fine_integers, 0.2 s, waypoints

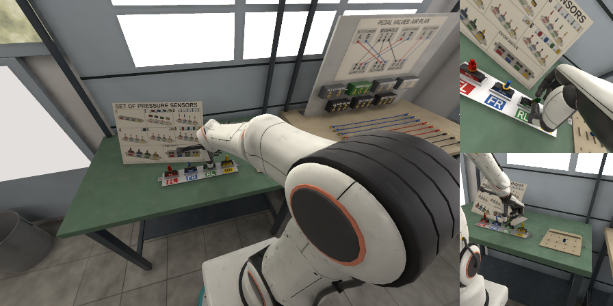R 554 69 918, 0 0 -100, 99 -10 0, 6, tips 24 47 155, 26 87 156, 9 62 105, -14 57 94, -30 55 84. Base. Camera 19 132 1492, 68 -21 -70, -30 -95 0
55358,6851,91795,-23327,-21016,41,647,2412,4653,15452,2553,8690,15641,866,6170,10530,-1412,5685,9382,-3036,5525,8438,0,0,0

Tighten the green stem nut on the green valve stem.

55398,6794,91829,-21829,-22517,-58,623,2397,4642,15449,2597,8610,15627,826,6243,10483,-1415,5714,9355,-3025,5545,8444,3,8,3
